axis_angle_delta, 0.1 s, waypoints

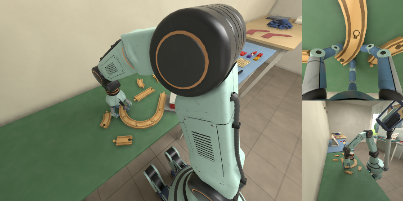R 463 89 17, 1 0 -100, 43 90 0, 48, tips 0 -35 147, 26 15 146, -27 15 146. Base. Camera 84 163 504, 52 -40 -76, -61 -79 0

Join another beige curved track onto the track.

position: 0.0 0.1 1.8; rotation: 0.03 -0.01 -1.00 0.4; gripper: 6.4; thumb: 0.0 -0.8 0.0; index: 1.0 0.5 0.0; middle: -0.8 0.5 0.0
base: 0.0 0.0 0.0
